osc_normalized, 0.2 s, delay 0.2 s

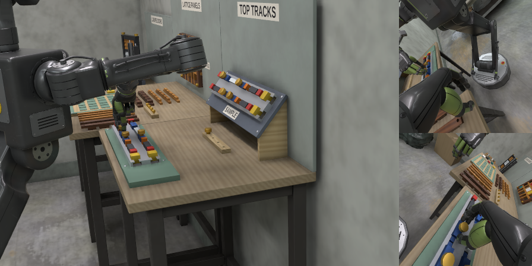R 382 -31 69, 0 -1 -100, 52 86 -1, 31, tips 15 24 125, 23 70 126, 7 69 125, -10 41 64, -22 40 57. L 403 321 66, 0 0 -100, 66 75 0, 30, tips 15 -24 124, 24 -69 125, 6 -70 125, -10 -40 66, -21 -39 60. Base. Camera -781 -1276 516, 75 59 -28, 60 -80 -6

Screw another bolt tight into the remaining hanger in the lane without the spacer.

[0.002, 0.002, 0.002, 0.001, -0.009, 0.398, 0.37, 0.000, 0.000, 0.000, 0.000, 0.000, 0.000, 0.000, 0.000, 0.000, 0.000, 0.000, 0.009, 0.000, 0.000, 0.000, 0.000, 0.000, 0.000, 0.000, 0.000, 0.000, 0.37, 0.000, 0.000, 0.000, 0.000, 0.000, 0.000, 0.000, 0.000, 0.000, 0.000, 0.000, 0.000, 0.000, 0.000, 0.000, 0.000, 0.000, 0.000]
